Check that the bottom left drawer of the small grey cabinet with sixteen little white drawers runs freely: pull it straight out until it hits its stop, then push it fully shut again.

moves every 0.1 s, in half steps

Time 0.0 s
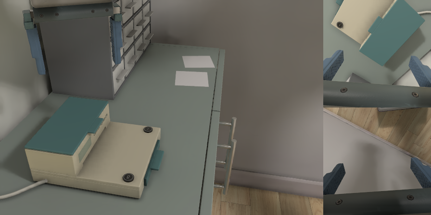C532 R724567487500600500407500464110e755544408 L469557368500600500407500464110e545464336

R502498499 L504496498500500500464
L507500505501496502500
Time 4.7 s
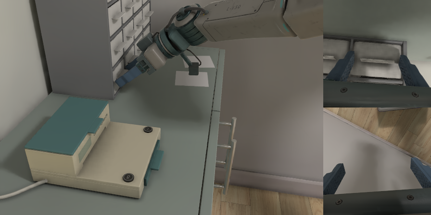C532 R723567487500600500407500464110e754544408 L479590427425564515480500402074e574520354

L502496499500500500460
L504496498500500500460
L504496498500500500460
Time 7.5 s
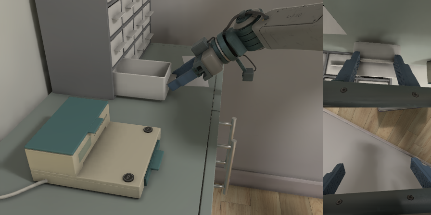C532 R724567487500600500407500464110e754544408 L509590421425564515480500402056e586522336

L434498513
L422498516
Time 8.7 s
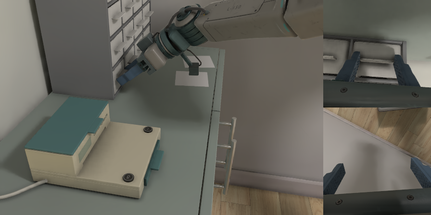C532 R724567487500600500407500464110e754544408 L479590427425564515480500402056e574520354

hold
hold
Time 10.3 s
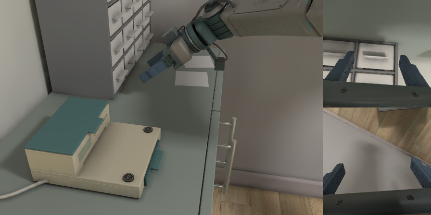C532 R724567487500600500407500464110e754544408 L495584423425564515480500402075e577517341

L550458491
L527472494
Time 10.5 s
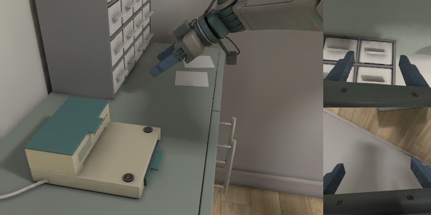C532 R724567487500600500407500464110e754544408 L500580423425564515480500402075e577515337

L512486498
hold
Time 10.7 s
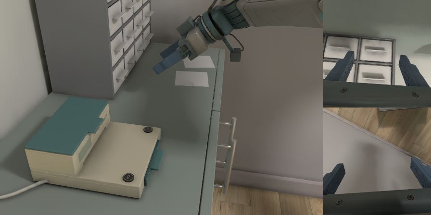C532 R724567487500600500407500464110e754544408 L501579422425565515480500402075e577514335

hold
hold
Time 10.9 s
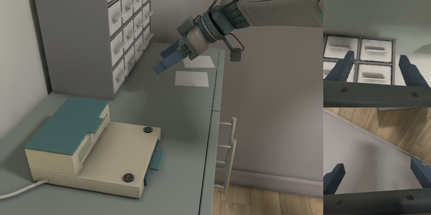C532 R723567487500600500407500464110e754544408 L501579422425565515480500402075e577514335

hold
hold
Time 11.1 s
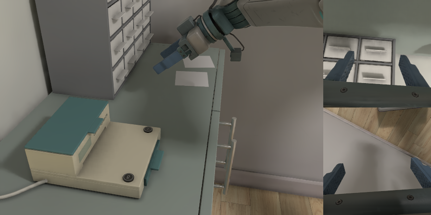C532 R724567487500600500407500464110e754544408 L501579422425565515480500402075e577514335

hold
hold
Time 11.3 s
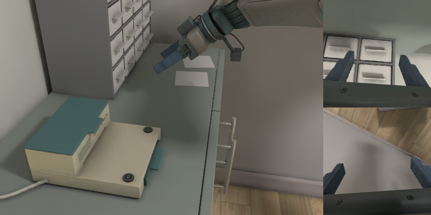C532 R724567487500600500407500464110e754544408 L501579422425565515480500402075e577514335

hold
hold
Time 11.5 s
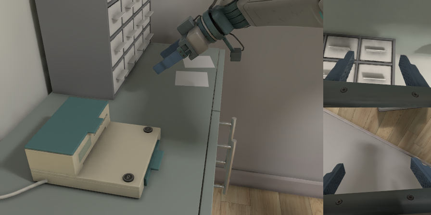C532 R724567487500600500407500464110e754544408 L501579422425565515480500402075e577514335

done
